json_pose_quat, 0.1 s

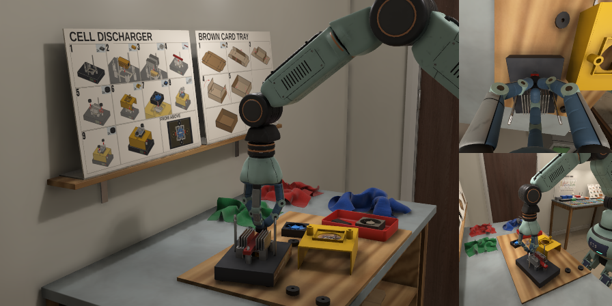R 549 -10 100, -1 0 -100, -96 27 1, 9, tips 0 -13 147, 11 6 146, -11 6 146. Base. Camera -24 1043 495, 52 -83 -20, -85 -53 -1
{"arm": {"position": [0.549, -0.010, 0.100], "rotation": [0.002, 0.603, -0.798, -0.002], "gripper": 0.009, "thumb": [0.000, -0.013, 0.147], "index": [0.011, 0.006, 0.146], "middle": [-0.011, 0.006, 0.146]}, "base": [0.000, 0.000, 0.000]}

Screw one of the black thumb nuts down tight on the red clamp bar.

{"arm": {"position": [0.550, -0.010, 0.093], "rotation": [0.001, 0.469, -0.883, -0.003], "gripper": 0.010, "thumb": [0.000, -0.012, 0.147], "index": [0.012, 0.006, 0.147], "middle": [-0.012, 0.007, 0.147]}}
